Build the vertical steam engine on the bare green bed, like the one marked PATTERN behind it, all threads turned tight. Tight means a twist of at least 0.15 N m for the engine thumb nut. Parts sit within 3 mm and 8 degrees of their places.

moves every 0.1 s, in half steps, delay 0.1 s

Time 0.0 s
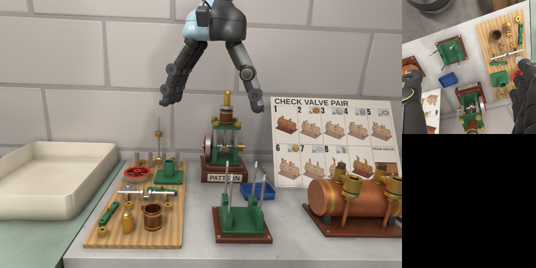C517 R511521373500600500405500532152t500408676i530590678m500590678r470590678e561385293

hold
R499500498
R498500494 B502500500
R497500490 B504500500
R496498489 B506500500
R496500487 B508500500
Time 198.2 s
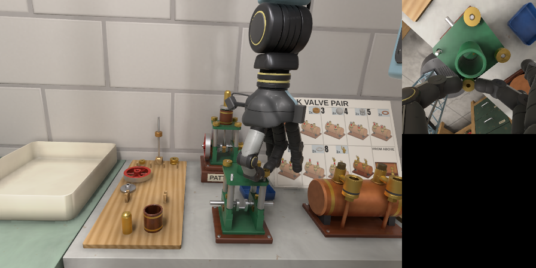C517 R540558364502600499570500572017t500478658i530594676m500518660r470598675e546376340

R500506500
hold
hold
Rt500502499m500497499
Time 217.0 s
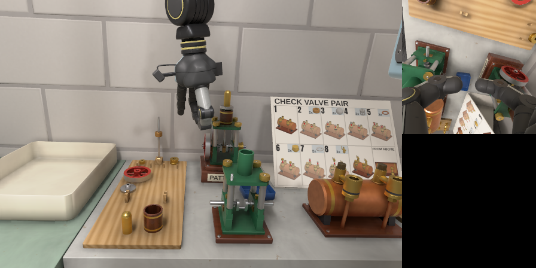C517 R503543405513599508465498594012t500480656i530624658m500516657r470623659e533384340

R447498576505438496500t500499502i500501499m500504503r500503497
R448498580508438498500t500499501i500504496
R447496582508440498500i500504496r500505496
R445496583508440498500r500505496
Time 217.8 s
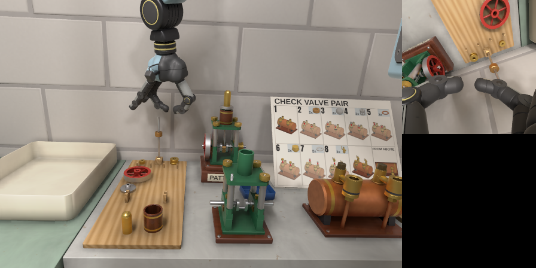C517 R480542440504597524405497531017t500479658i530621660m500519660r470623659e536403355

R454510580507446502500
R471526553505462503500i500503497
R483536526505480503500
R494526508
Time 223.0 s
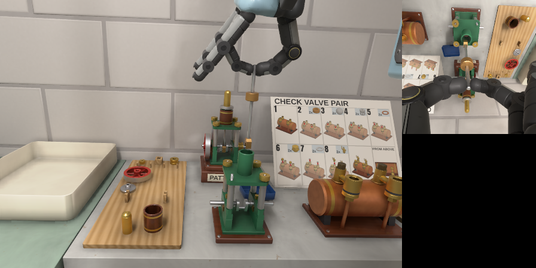C517 R531507373495596528400495497002t500485657i530606672m500511660r470606672e571343303

R499522504490498503500
R501530504
R500534500
R497540497
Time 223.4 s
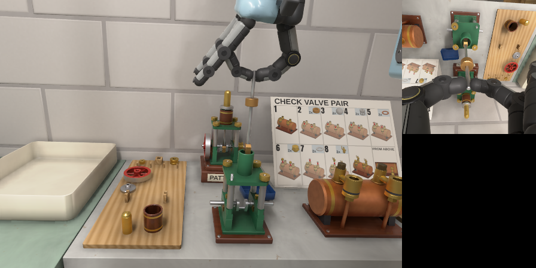C517 R531512373493597523400494497002t500485657i530606672m500511660r470606672e571346309

R499548498
R503552501
R502552499
R499550498500500500500
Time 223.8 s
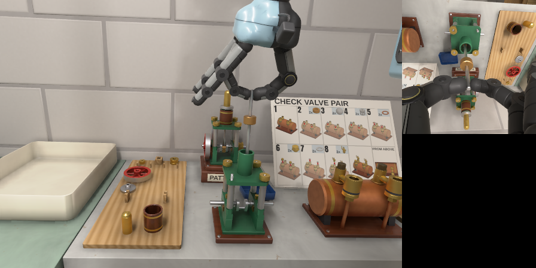C517 R531522373493597523400493497002t500485657i530606672m500511660r470606672e562351316

R500550500
R502546499
R502538499
R501522497
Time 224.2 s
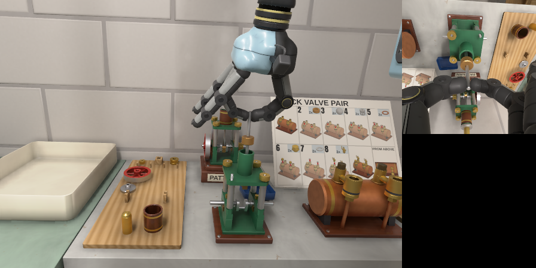C517 R531533373493597523400494497002t500485657i530606672m500511660r470606672e551357320

hold
hold
R500498500
hold
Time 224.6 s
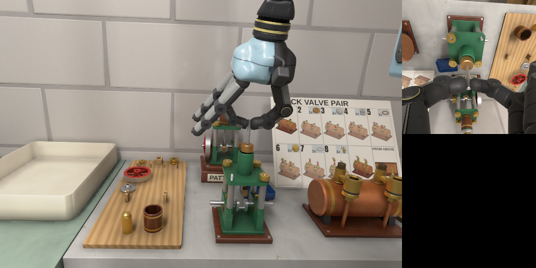C517 R531535373493597523400494497002t500485657i530606672m500511660r470606672e549358320

R501504502502500499500
R501508502503500501500
R500510500503500501500
R500510500
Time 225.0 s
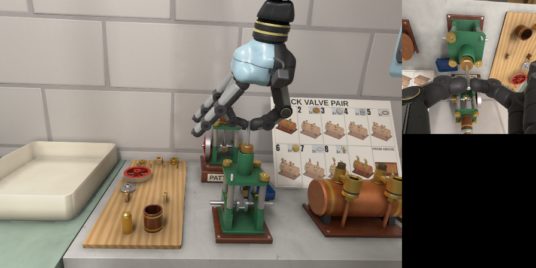C517 R531536373493597524400493497002t500485657i530606672m500511660r470606672e545359320

R502510499
R500510500
R500510500
R500512500
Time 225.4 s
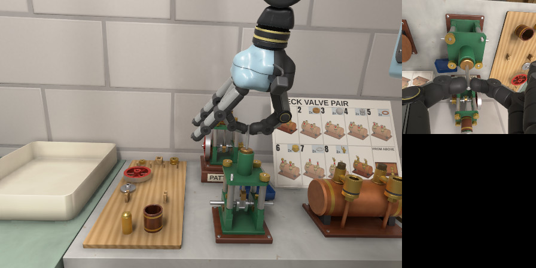C517 R531538373493597525400493497002t500485657i530606672m500511660r470606672e542361320

R500512500
R500510500
R500508500
R502510499
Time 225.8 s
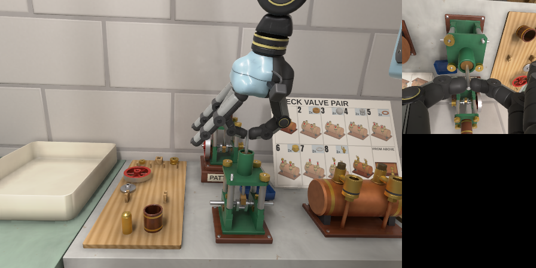C517 R531541373493597525400493497002t500485657i530606672m500511660r470606672e539363321

R500512500
R500512500
R500510500
R500510500
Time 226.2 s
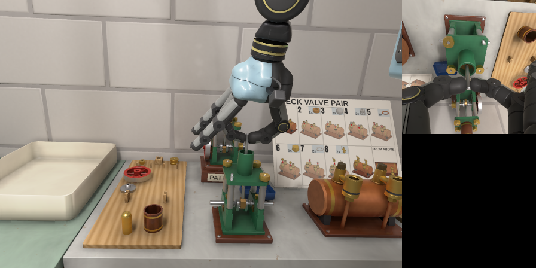C517 R531543373493597525400493497002t500485657i530606672m500511660r470606672e537366322

R500510500
R500512500
R500508500
hold
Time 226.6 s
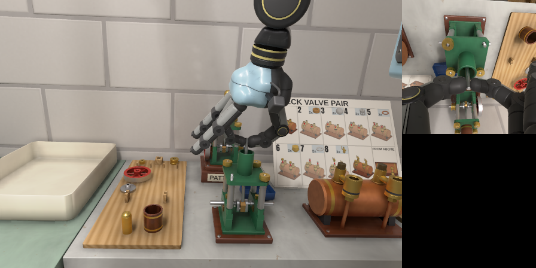C517 R531546373493597525400493497002t500485657i530606672m500511660r470606672e534368323

hold
R500502500
R500506500t500502499i500501499m500494497
R500506500t500501500m500498499r500501500
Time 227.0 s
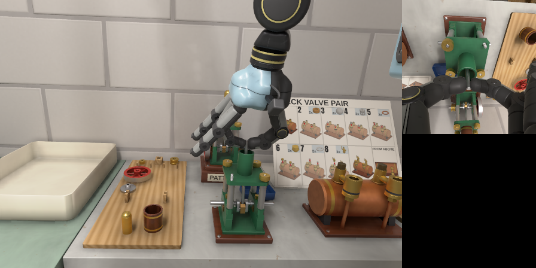C517 R531546373493597525400493497002t500485657i530606672m500510660r470606672e534368323

R500504500t500499500i500501500m500501500
hold
Rt500499500m500501500r500500501
Rt500499500m500501500r500498502
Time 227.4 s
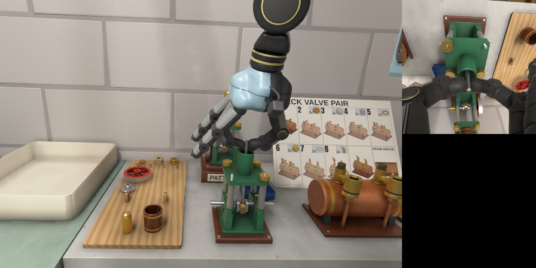C517 R531547373493597525400493497005t500484657i530605672m500512660r470607671e533369324

R502500499t500497500i500499501m500503500r500499501
Rt500494500i500506496m500506500r500507495
Ri500512491m500505500r500512491
Rt500498500i500508494r500509494
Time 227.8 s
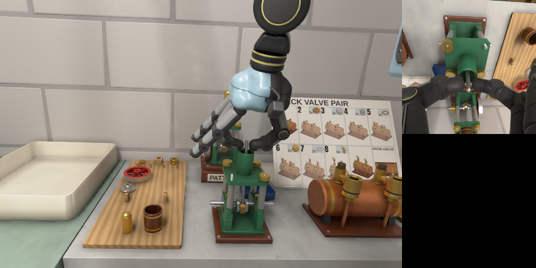C517 R531547373493597525400493497014t500479657i530609669m500517660r470607671e533369324

R498486501i500514489r500515488
R497454503500498500500t500501501r500513490
R482440514503492501500t500498501i500509493m500503500r500508494
R455458531504480501500t500494500i500505495m500506500r500505496
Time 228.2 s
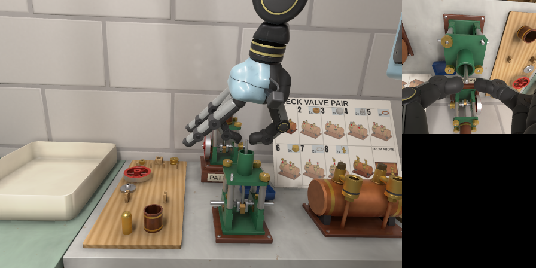C517 R529540375492596525400493494016t500479658i530622660m500518660r470619662e540363321

R431496547504470501500t500491500m500509500r500505495
R418530558504468501500t500489501m500511500
R418548560505466503500t500488502m500512501r500504496
R421554555505466503500t500488506m500512506r500503497
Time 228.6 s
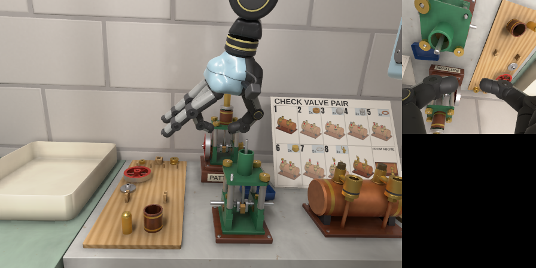C517 R513543386486596526404493472039t500468659i530624657m500530660r470620661e540369329

R421554555507466502500t500488511m500511511r500503497
R420554557508466504500t500488514m500509513
R418554558508466504500t500489512m500510511r500503497
R420554559505466503500t500489507m500510507r500503497
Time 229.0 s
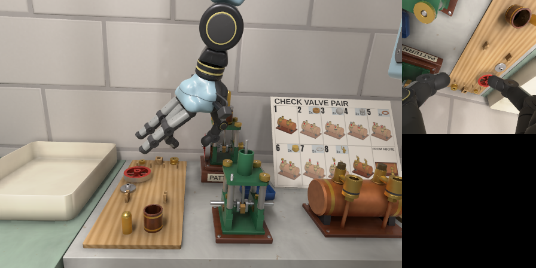C517 R496555397478594525414494449069t500453673i530624657m500545675r470618663e537383341

R420554557505466503500t500489503m500511503r500506494
R420554559508466504500t500490500m500510501
R419556555508466504500
R419554555506466504500e560612582
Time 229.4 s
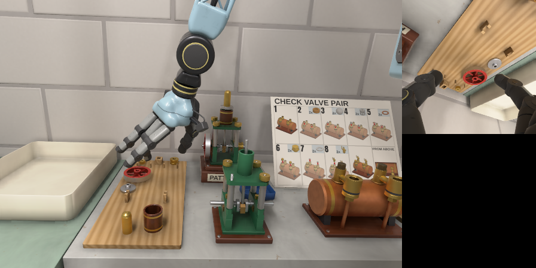C517 R479566409472593523429496429094t500440676i530624657m500557678r470619662e546401358

R426552557506468504500t500499500e554616571
R429548554506468504500e541614556
R432544545505472503500
R446536536505478503500
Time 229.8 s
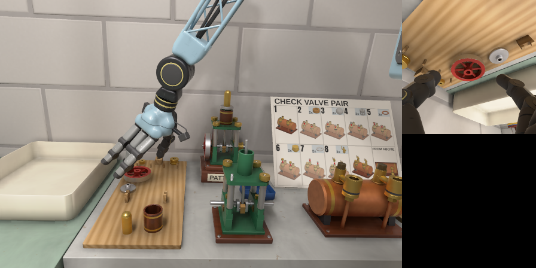C517 R463576420466592519447497415096t500439676i530624657m500558678r470619662e556426371

R466526524503484503500
R482512510
hold
R500500500
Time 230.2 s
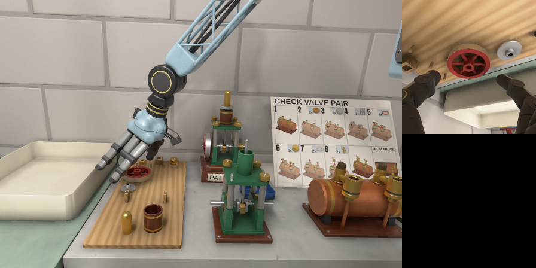C517 R459579423464592517453498412096t500439676i530624657m500558678r470619662e558435374

hold
R502506499
R500524500
R500540500t500503500m500498500
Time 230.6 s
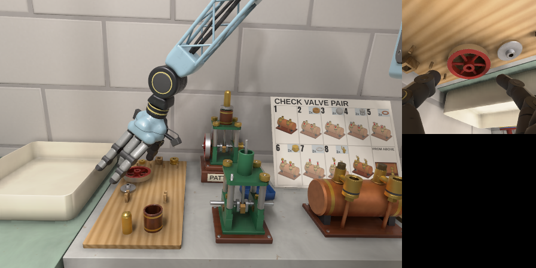C517 R459581423464591518453498412096t500439676i530624657m500558678r470619662e557436374

R500542500502498499500t500507500m500494500
R499532498t500510500m500491500
R499516498t500510500m500489499
Rt500508499m500489493
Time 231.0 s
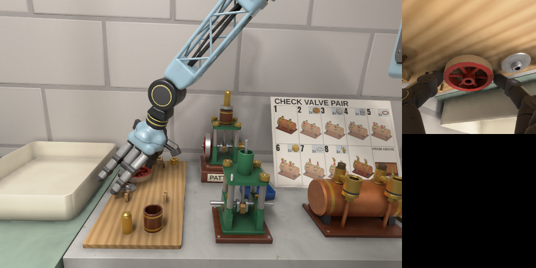C517 R459588424464591518453499411081t500446676i530624657m500550678r470619662e555441374

Rt500500499m500493496
Rt500512499i500497503m500482499r500504497
Rt500523497i500494505m500467497r500499500
Rt500531494i500493506m500457491r500495504
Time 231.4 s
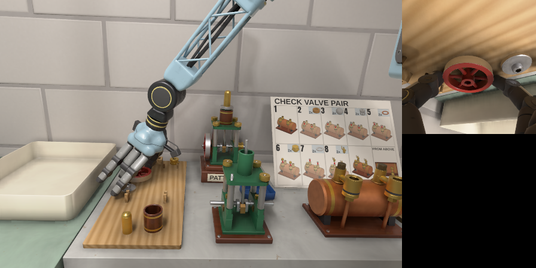C517 R459588423464591518454499411077t500447676i530622659m500547676r470620661e554440374

Rt500530495i500492506r500492506
Rt500533493i500492506m500454487r500492506
Ri500492506r500492505
Ri500492505r500492505
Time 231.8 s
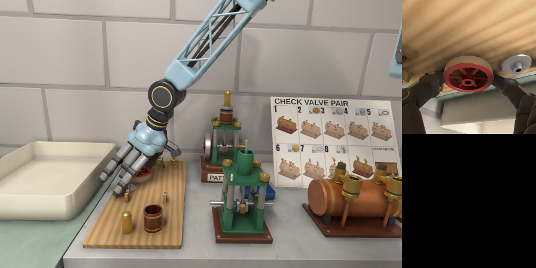C517 R459588423464591518453499411075t500448675i530612667m500547677r470610668e555441374

R500492500t500532494i500492505r500492505
R502464499i500492505r500492504
R506438494496498495500i500492505r500494503
R524432476489490480500i500492504r500496502e518454496
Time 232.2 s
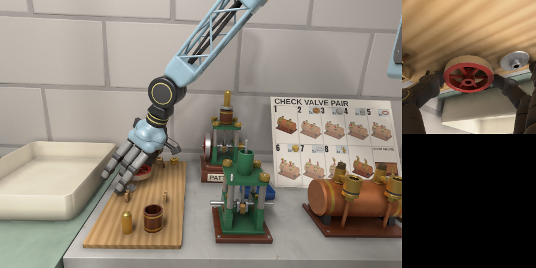C517 R459582423465592517454499411075t500448675i530602673m500547677r470600674e557436374

R540450454480482464500r500495502e505472496
R547468443475478455500i500496502
R549480438471476450500i500497501r500496501
R551484437471474448500
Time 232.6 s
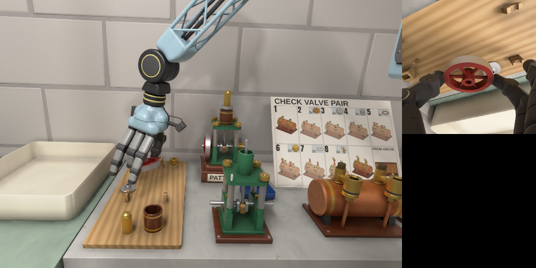C517 R469575412491600499466496406075t500448675i530596676m500547677r470595676e556432373

R551486437473474448500
R549488436473476448500
R551488435475476447500
R551488435478476446500
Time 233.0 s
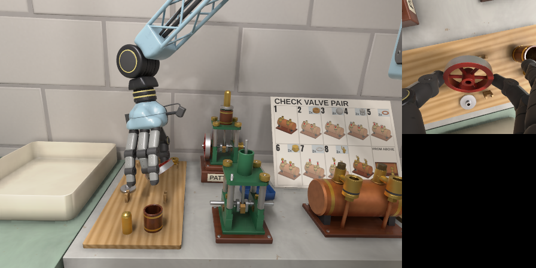C517 R481572399528594482481487403076t500448676i530595676m500547677r470594676e544436370

R550490434484476444500
R550490434485476442500
R552490433485474442500
R552490433485474442500
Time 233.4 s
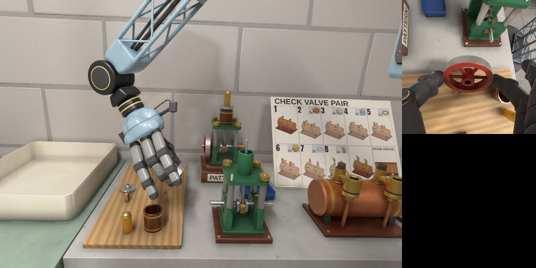C517 R492570386564574481492482402076t500448676i530595676m500546677r470594676e528442363

R552494433488476443500e427552463
R551500435489476445500e438558465
R545512445489480453500e446564469
R529532466493488471500
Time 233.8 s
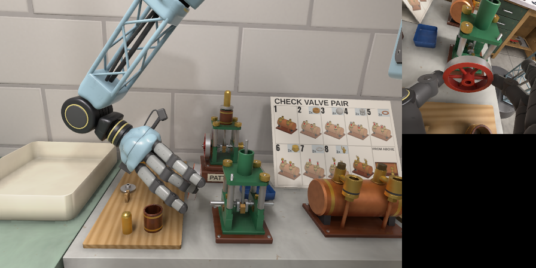C517 R503570373589545489501474403076t500448676i530595676m500546677r470594676e515452356

R512546486498494486500
R504548494
R501540497
R499522498
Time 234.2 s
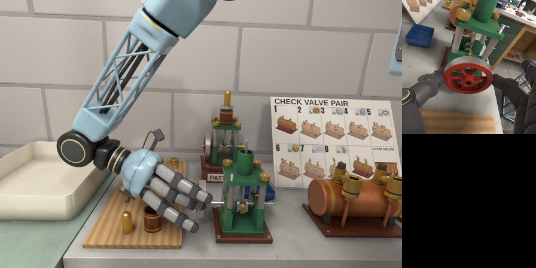C517 R505579371592539491501473404075t500448676i530595676m500546677r470594676e512463354

hold
R500496500500500500500
hold
R502498499499500498500
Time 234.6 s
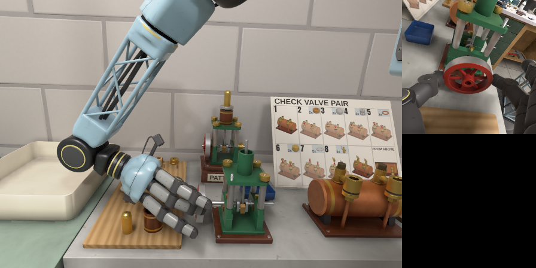C517 R505580371592539491501473404075t500448676i530595676m500546677r470594676e511464353

R506500498500498494500
R508498498501498489500e482510485
R510498497501498491500e477502482
R510498499503498495500e484498488
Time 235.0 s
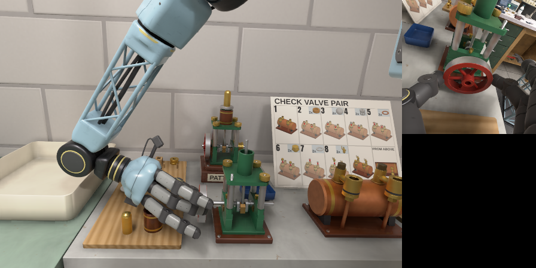C517 R506580371594534492501473404075t500448676i530595676m500546677r470594676e509465351

R513498500e492496496
R513498500e501494502
R513498500e504494505
R511498501e503492503
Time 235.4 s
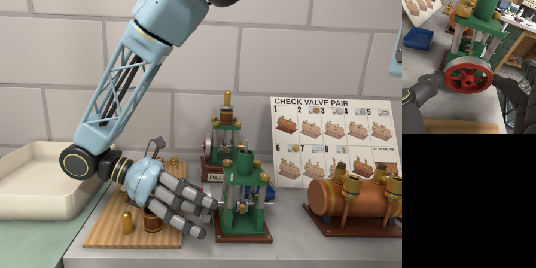C517 R509580371594533492501474404075t500448676i530595676m500546677r470594676e508464351

hold
hold
hold
R508498499
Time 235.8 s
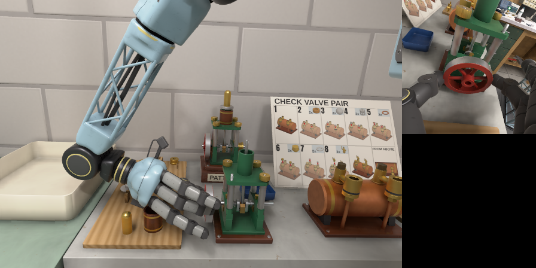C517 R509580371594533492501474403075t500448676i530595676m500546677r470594676e508463351

R519498500
R525498500
R525500498t500525496m500465492
R516500499t500509499m500488499
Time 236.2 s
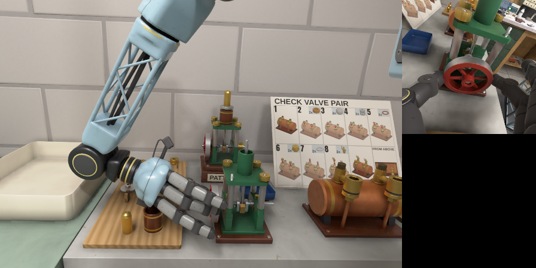C517 R514580371594533493502474403076t500448676i530595676m500547677r470594676e510461353

R508498499t500499500m500500501
R504498501m500500501
Rt500499500m500500501
R502500499m500500499
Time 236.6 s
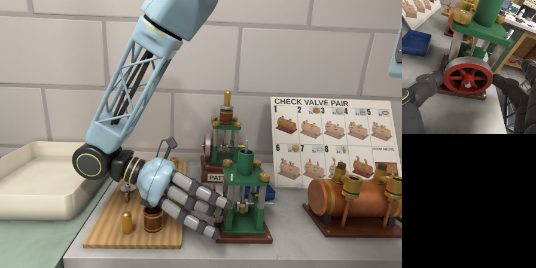C517 R515580371594533492502474403080t500446676i530595676m500549678r470594676e511461353

Rt500497501i500502499m500502500r500502499
Rt500489501i500511494m500508500r500511495
Rt500484500i500520489m500512500r500520489
Rt500487500i500520488m500511500
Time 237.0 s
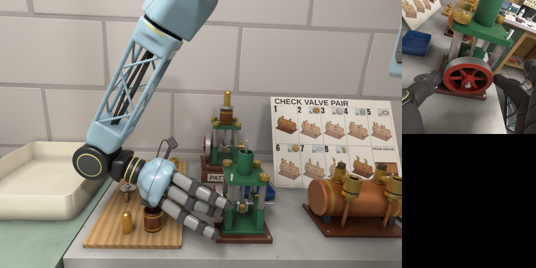C517 R515580371594533492501474403096t500437677i530605671m500556678r470605671e511461353

R500498500t500493500i500517489r500515490
R500496500t500498500i500511492r500511492
Ri500507494r500509493
Rt500502499
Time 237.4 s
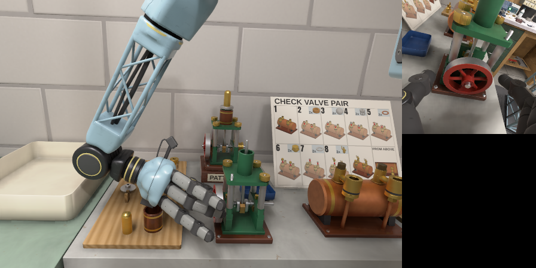C517 R515579371594533492501474403109t500430677i530623659m500562678r470621660e511460353

R500498500t500502499i500502498r500503497
R500492500t500503500i500505496
R502464499t500503500
R500434500t500499500i500502498m500504500
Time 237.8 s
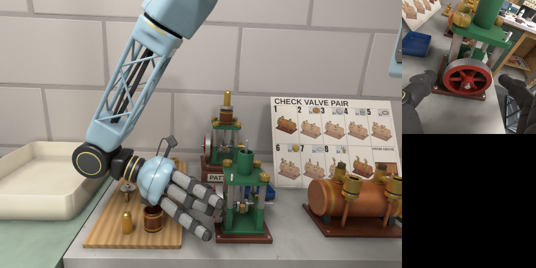C517 R515575371594533493502474403106t500433676i530625657m500563678r470624657e511458353

R494416508499500504500t500495500m500507500
R485420519497498511500t500491500m500510500
R464452545495494525500t500489500m500511500
R445488570495490537500t500488500m500511500
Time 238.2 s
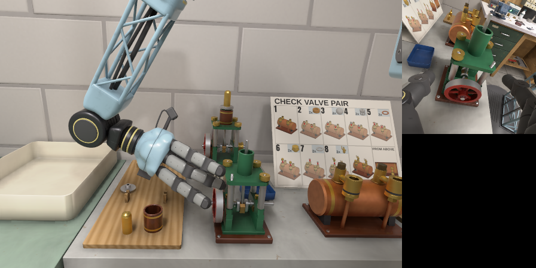C517 R511562376591542494506473404124t500425676i530625657m500573679r470624657e515442355

R435512584496488545500t500487499m500511499
R433520587494488548500t500491500m500511499e542486526
R435524584495488550500t500489500m500511500
R435526586495488550500t500493500m500507500
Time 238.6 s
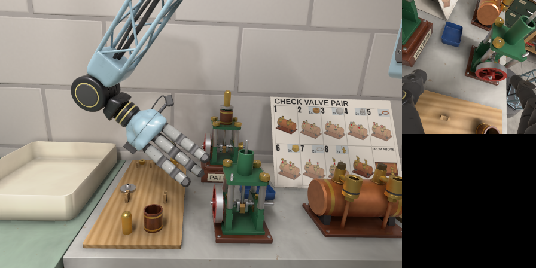C517 R495567396570571499525474407152t500409676i530625657m500590678r470624657e522438359

R433524587495486550500
R433524587495486550500
R436526588498488551500
R438526587498488551500
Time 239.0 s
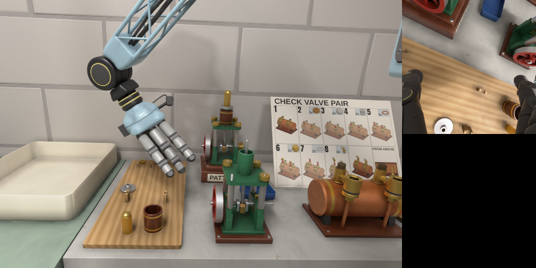C517 R482572411546589501539481410152t500408676i530625657m500591678r470624657e531441365

R438526583497488549500
R443524577496488545500
R455520563498490539500
R469516546498494528500
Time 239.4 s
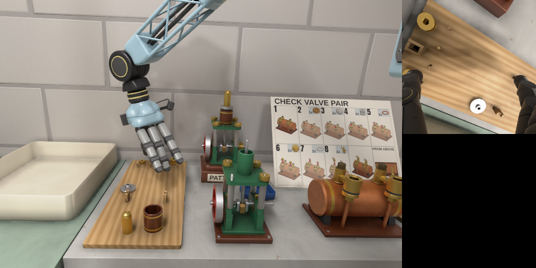C517 R470576427517598500550491414152t500407676i530625657m500591678r470624657e539449369

R484510522501496516500e523520512
R494504508
R500502500
hold
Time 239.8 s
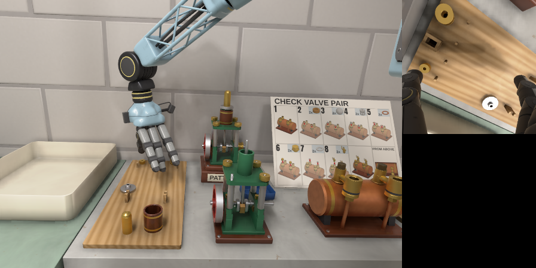C517 R468577430511599500552495415152t500407676i530625657m500591678r470624657e542451371

hold
hold
R502514499498500501500
R501526497
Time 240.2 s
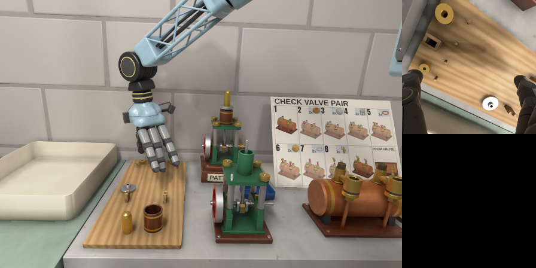C517 R468578430510599500552495415152t500407676i530625657m500591678r470624657e542452371

R501532497
R500522500
R500516500
R500512500
